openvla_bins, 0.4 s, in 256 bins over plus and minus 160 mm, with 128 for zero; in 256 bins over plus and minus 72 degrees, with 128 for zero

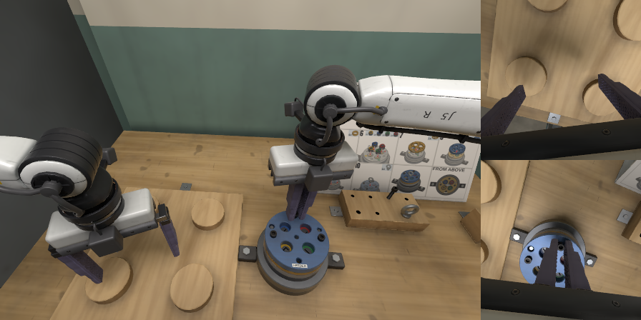R 114 108 462, 0 73 68, 99 -9 10, 12. L -194 191 426, 0 73 68, 94 -24 26, 128. Base. Camera 501, 0 -73 -68

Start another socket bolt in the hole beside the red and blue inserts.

129 128 128 128 195 190 0 128 128 128 128 128 128 255 128 128 128
